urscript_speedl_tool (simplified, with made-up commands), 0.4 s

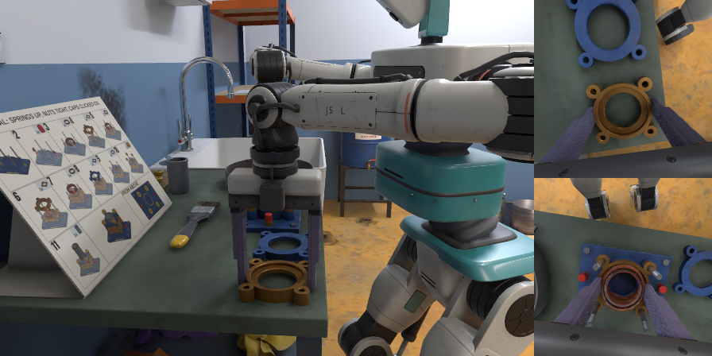R 5 266 856, 0 100 0, -10 0 -99, 72. L 8 315 563, 0 100 0, 99 0 -15, 94. Base. Camera 331, -1 27 96, 100 2 0

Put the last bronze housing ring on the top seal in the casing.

right: speedl(in_tool([0.000, 0.000, 0.000, 0.00, 0.00, 0.00]), a=5)
right: rq_move(79)
left: speedl(in_tool([0.000, 0.000, 0.000, 0.00, 0.00, 0.00]), a=5)
left: rq_move(88)
set_base([0.000, 0.000, 0.000])
